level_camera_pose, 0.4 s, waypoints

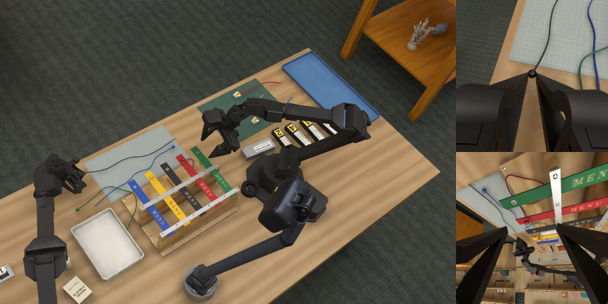R 144 1356 969, -53 82 -20, 37 1 -93, 66. L -247 1511 925, 37 80 48, 74 6 -67, 11. Camera 2343, 13 81 57, 99 -15 0
R536839492447582480537501407066 L438878481537580548574506433011

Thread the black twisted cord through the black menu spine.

R536839492446582481537502407066 L446858484529574560555538426008
